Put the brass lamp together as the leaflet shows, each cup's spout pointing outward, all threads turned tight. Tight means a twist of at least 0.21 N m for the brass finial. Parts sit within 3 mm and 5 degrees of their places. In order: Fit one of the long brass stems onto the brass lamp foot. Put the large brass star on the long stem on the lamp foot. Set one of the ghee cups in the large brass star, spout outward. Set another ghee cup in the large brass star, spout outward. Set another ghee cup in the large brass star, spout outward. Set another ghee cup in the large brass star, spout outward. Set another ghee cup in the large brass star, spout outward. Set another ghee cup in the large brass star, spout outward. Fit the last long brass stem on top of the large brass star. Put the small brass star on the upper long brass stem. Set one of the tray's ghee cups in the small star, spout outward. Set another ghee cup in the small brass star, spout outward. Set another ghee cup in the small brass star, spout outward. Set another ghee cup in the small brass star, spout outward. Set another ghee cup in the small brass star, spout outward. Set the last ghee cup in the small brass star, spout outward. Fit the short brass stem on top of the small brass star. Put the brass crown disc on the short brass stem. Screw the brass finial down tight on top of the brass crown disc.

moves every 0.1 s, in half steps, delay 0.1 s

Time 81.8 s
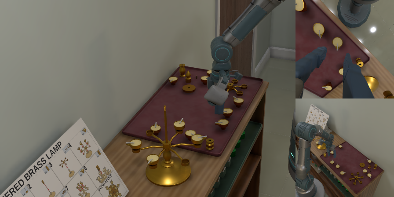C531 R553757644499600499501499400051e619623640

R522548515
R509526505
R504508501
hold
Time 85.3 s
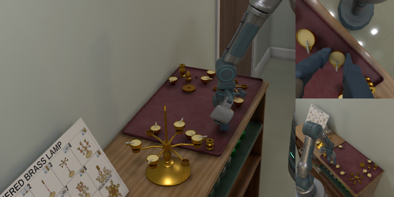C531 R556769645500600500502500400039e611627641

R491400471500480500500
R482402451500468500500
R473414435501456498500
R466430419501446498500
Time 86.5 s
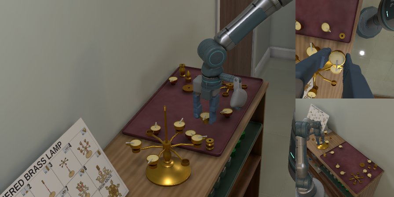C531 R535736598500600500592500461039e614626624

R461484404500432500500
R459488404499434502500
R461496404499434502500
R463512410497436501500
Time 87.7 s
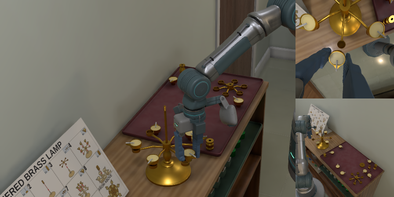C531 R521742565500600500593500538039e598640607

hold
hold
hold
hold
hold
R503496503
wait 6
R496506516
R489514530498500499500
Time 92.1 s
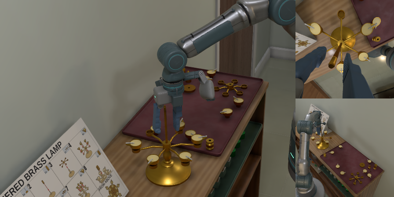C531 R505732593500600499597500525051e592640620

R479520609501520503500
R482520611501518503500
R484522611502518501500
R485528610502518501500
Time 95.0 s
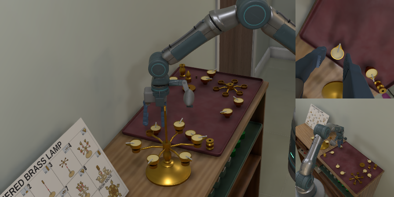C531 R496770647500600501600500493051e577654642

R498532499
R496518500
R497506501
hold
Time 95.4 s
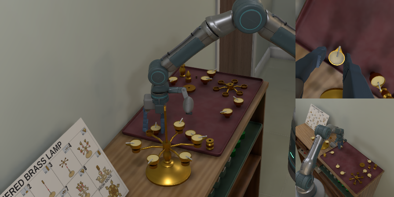C531 R495774647500600501600500493051e574656642

hold
R500498500500500500460
R500498500500500500460
R502498501500500500460
R503498499500500500490
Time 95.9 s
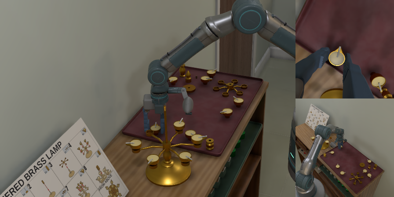C531 R495774647500600501600500493040e574657642

R503498499500500500490
R503498499500500500490
hold
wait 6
R503468499
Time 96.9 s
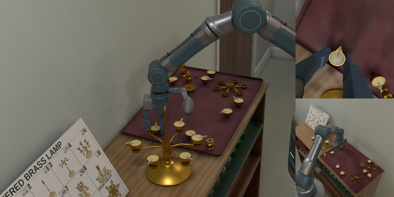C531 R495774647500600501600500493040e574657642

R501438496500498500500
R497408484499492502500
R497402467500484500500
R492406446500474500500
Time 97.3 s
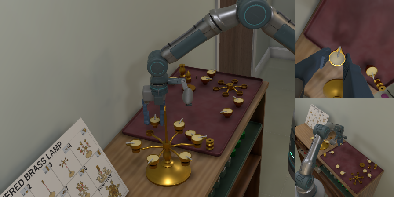C531 R494759644499600501600501498040e579650640

R490420430501466498500
R488440423501462498500
R489456421500462500500
R491470422499462502500
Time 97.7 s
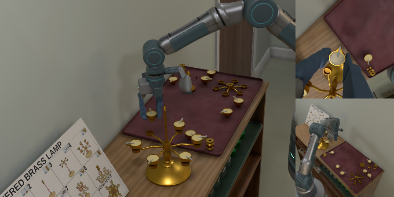C531 R491746629500600501597500524040e581649633

R488476423497462501500
R487482425498464499500
R490488428500466500500
R494492442500472500500
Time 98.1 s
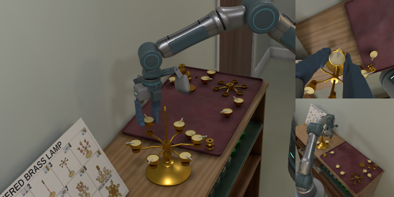C531 R488743613500600501588499548040e579651626

R496492460499480502500
R498494482
hold
hold
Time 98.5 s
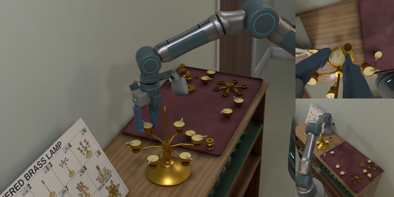C531 R488742608500600501583500556040e579653624

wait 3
R503498503500498500500
hold
hold
R503496503
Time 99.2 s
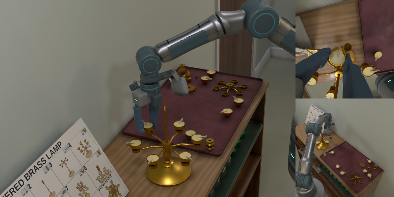C531 R488742608500600501583500556040e579653624

hold
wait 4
R506504519500502500500
R509512538500504500500
R511516545498504499500
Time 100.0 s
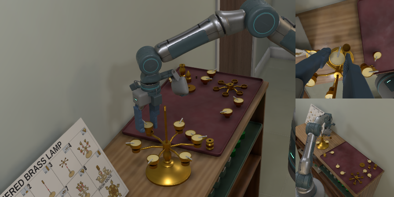C531 R488744611500600501583500555040e579652625

R508514535
R506514519500502500500
R504514508
R503514503
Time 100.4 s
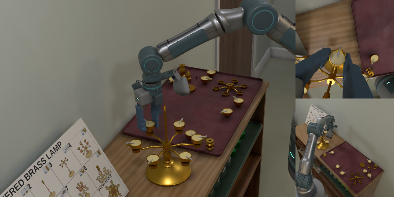C531 R489747616500600500584500554040e579652628

R504514501
hold
hold
R502498501
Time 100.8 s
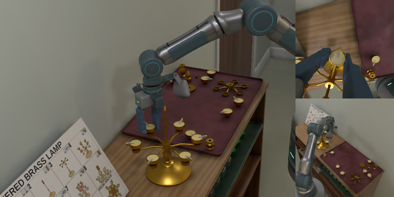C531 R489749616500600500584500554040e578652627

hold
R502500501500500500511
hold
hold
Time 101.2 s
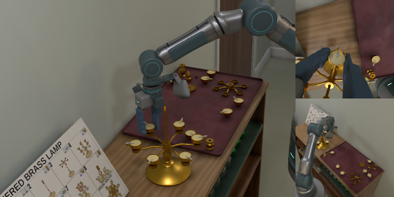C531 R489750616500600500584500554051e578652627

hold
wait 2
R505476504
R509454510
R513442535503500503500
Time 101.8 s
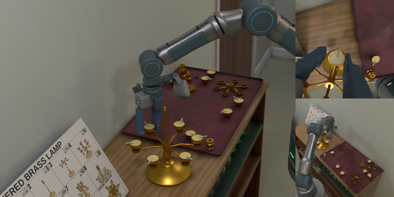C531 R489747616500600500584500554051e580650628

R518446562507500505492
R521464587511502506500
R524482603514504507500
R527498612514504509500
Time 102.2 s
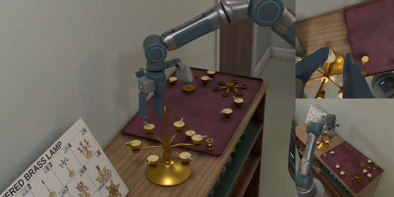C531 R493738630496600505585500553043e587643633

R528502615515502510500
R530506616516502508500
R528508615516504508500
R527510617516504508500
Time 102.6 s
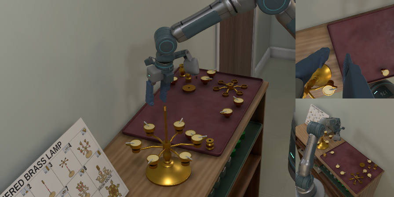C531 R499740656489598517586500551043e593638641

R527510617516504508500
R529510617516504508500
R529510617516504508500
R527510617518502509500
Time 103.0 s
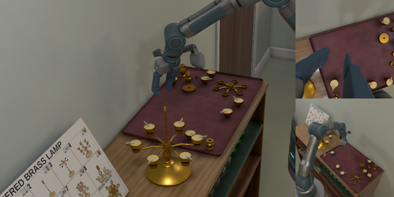C531 R505743680484595527587500549043e597635648

R528510615518502509500
R528510615518504509500
R529508617516504508500
R527510617516504508500
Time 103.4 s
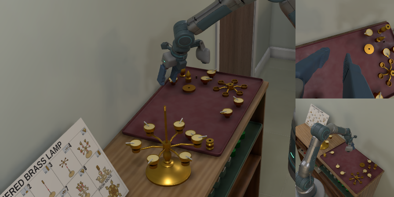C531 R510745701480591537588500548043e600635655

R530510616516504508500
R528510615518504509500
R528508615518504509500
R528510615518504509500
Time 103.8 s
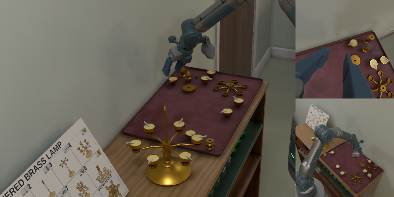C531 R515748725476585546589500546043e601636664

R528508615518504509500
R528512615516504508500
R526514614516504508500
R525520610516504508500
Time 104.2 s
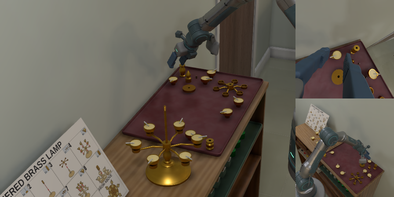C531 R521751748473578556590500544043e601640674

R524524601516504508500
R519530575513502505500
R510528547509502503500
R504516518
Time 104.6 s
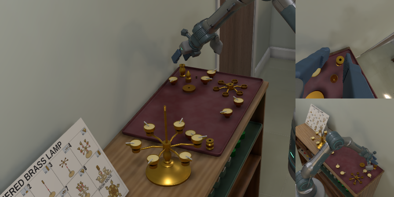C531 R526757767470572563591500542043e599646683

R502504505
R503496499502500501500
hold
hold
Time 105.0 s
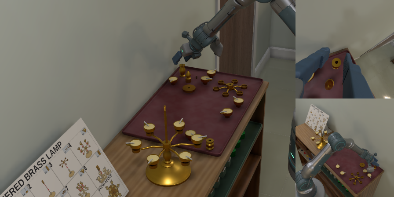C531 R526758768470571564591500542043e599647683

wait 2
R501496496
hold
R502496494
hold
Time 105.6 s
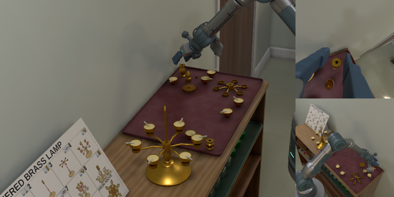C531 R526758768470571564591500542043e599647683

hold
hold
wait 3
R504520495
R505544493
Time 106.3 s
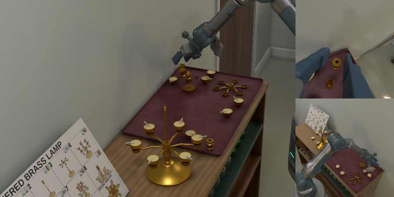C531 R526759768470571564591500542043e598647683

R504560495
R501554496
R500542496
R496526494
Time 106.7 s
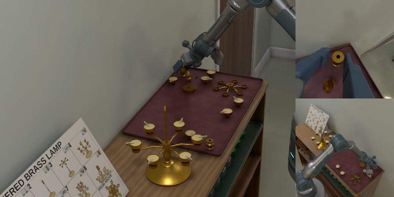C531 R526771767470571564591500542043e594653687

R498512495
hold
hold
R501496498500500500460
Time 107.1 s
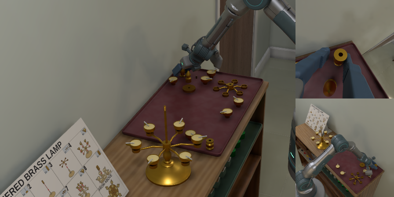C531 R525773767470571564591500542043e593654687

R501496498500500500460
R501498496500500500460
R503498497502500501460
hold
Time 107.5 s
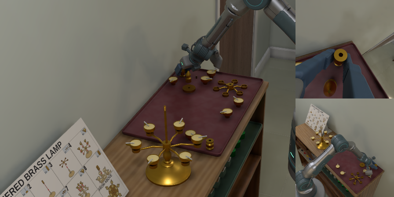C531 R525773767470571564591500542028e593654687

R503498497500500500500
hold
hold
R504470495
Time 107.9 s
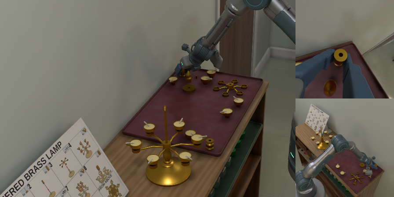C531 R525773767470571564591500542028e593654687

R504440489500504500500
R508416467502520501500
R516416440500536500500
R520428418501548498500
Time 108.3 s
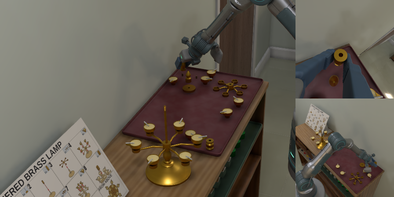C531 R527759761478570568595500530028e596646679

R524440407500554500500
R527452399500558500500
R530456396498562499500
R530460392498564499500
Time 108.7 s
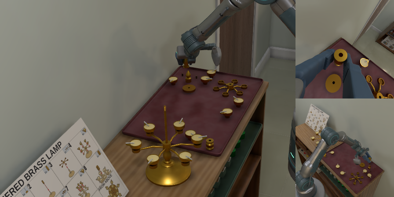C531 R531749741506570571600500491028e594642665

R528460389498564499500
R529462387501564498500
R529462387501564498500
R528464389500564500500
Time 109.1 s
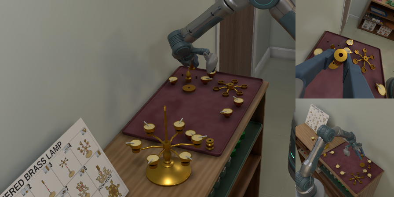C531 R537741719536570561586500449028e589643657

R527464388498564499500
R523462387498566499500
R517462385501566498500
R511462385501566498500
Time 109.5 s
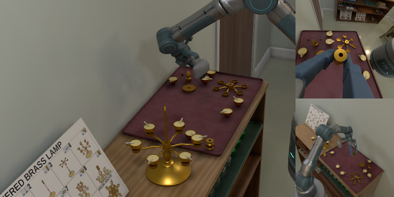C531 R541734696559571539555500417028e585645653

R506462385501568498500
R500460385498568499500
R494460385498568499500
R485460386498568499500
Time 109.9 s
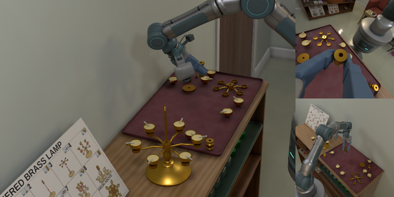C531 R540727672570571508512500401028e582648651

R478462387501568498500
R471462389501568498500
R466460391498568499500
R459460393498568499500
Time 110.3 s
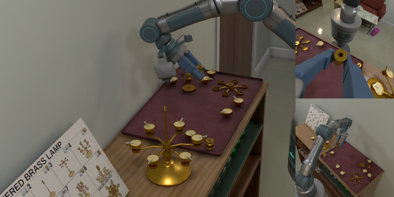C531 R533719647565571472460500408028e581649650

R454460395498566499500
R446462397500566500500
R444462398499566502500
R443462400500566500500
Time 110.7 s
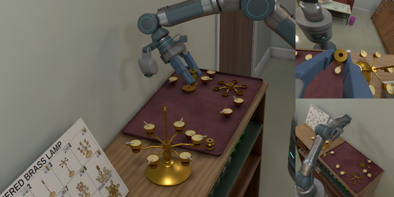C531 R523713629549571449428501431028e583647648

R443462402498564499500
R440462403499564502500
R439464405499566502500
R439464405500566500500
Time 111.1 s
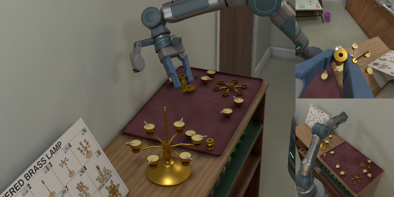C531 R509705606519571432403501474028e589641644

R439466405500566500500
R439474407499564502500
R444482415499560502500
R457498437500548500500
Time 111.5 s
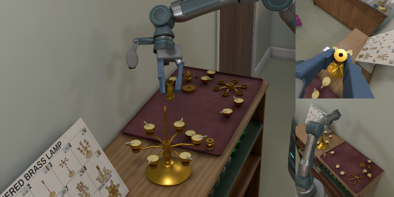C531 R498701590492571430401501512028e596635637

R472508460500532500500
R487510482499516502500
hold
R501496503500502500500
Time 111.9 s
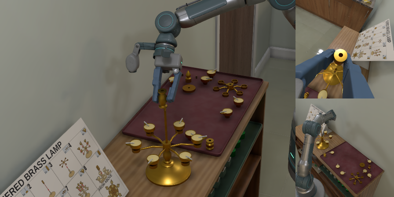C531 R494703584482571432403500526028e598634634

R503496503
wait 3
R503496503
hold
R503496503
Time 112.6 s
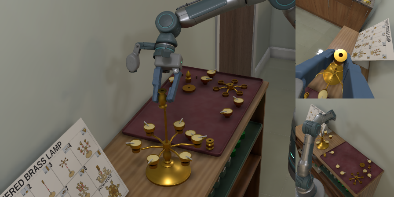C531 R494703585482571432404500526028e598634634

R503496503
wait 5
R507500511
R509504521
R511506528
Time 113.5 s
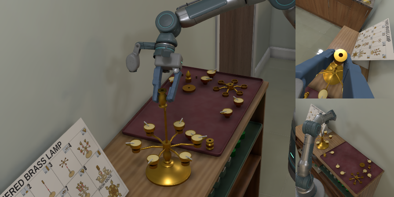C531 R494704586482571432404500526028e598634635

R509504522
R505502515
R504500506
hold
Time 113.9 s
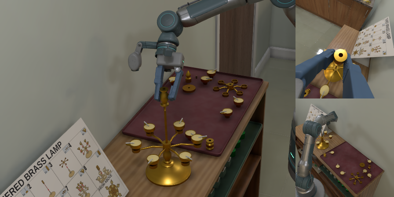C531 R495705590482571432404500526028e599633636

hold
hold
R502500501
R502504501
R504508501
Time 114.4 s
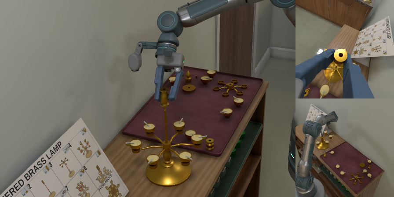C531 R495705589482571432404500526028e599633636

R504508501
R504506501
R502506501
hold
